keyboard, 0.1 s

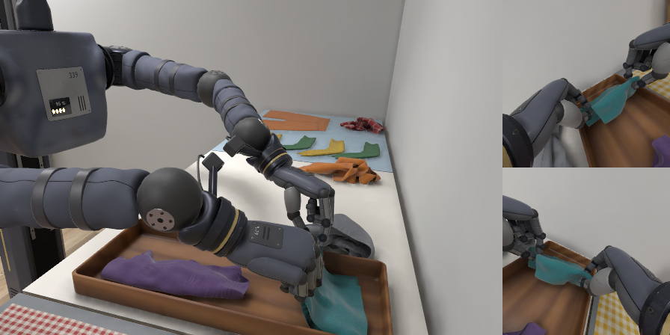R 82 321 418, 35 91 23, 93 -30 -22, 0, tips 16 40 123, 16 55 124, 6 45 63, -10 43 56, -22 42 51. L 116 322 536, 14 90 -40, -86 31 40, 0, tips 14 -40 123, 17 -55 124, 7 -45 63, -10 -43 56, -22 -42 51. Base. Camera 401, 1 34 94, 100 -4 0

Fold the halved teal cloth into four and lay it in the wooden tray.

R> a5 f4 w2 L> a5 f4 w2 j1
